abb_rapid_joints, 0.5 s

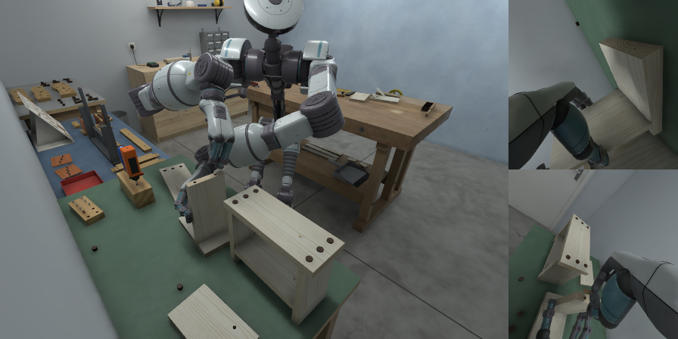R joints 108 29 -64 102 53 -86 24, 799 -4 273, 16 -22 -96, 81 58 0, 0, tips 24 46 133, 27 68 135, 9 55 85. L joints 115 10 -117 97 1 -102 28, 814 -31 124, 62 79 -4, -79 62 1, 106, tips 21 1 154, 29 -126 155, 5 -125 155. Torso joints 421. Base. Camera 1363 277 646, -81 -24 -53, -28 96 0
T_ROB_R: MoveAbsJ [107.5,28.7,-64.4,101.8,52.6,-86.2,23.9], vmax, fine, tool0;
T_ROB_R: g_MoveTo 0.0;
T_ROB_R: Set_thumb [24.5,46.4,133.4];
T_ROB_R: Set_index [27.4,68.1,135.3];
T_ROB_R: Set_middle [9.0,54.6,85.0];
T_ROB_L: MoveAbsJ [115.2,9.6,-116.6,97.0,1.4,-102.0,28.5], vmax, fine, tool0;
T_ROB_L: g_MoveTo 106.1;
T_ROB_L: Set_thumb [21.3,1.2,153.9];
T_ROB_L: Set_index [29.0,-125.9,154.7];
T_ROB_L: Set_middle [5.0,-124.6,155.0];
Set_torso [420.6];
Set_base [0.0,0.0,0.0];

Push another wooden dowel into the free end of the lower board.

T_ROB_R: MoveAbsJ [107.8,28.7,-64.2,101.5,53.1,-86.1,23.2], vmax, fine, tool0;
T_ROB_R: Set_thumb [25.0,48.1,132.5];
T_ROB_R: Set_index [27.4,65.1,133.3];
T_ROB_R: Set_middle [9.0,54.6,84.0];
T_ROB_L: MoveAbsJ [115.1,9.6,-116.7,96.9,1.4,-101.8,28.5], vmax, fine, tool0;
T_ROB_L: g_MoveTo 91.3;
T_ROB_L: Set_thumb [24.9,-43.2,151.9];
T_ROB_L: Set_index [28.1,-101.6,158.8];
T_ROB_L: Set_middle [6.3,-106.3,155.2];
Set_base [0.1,0.1,0.0];
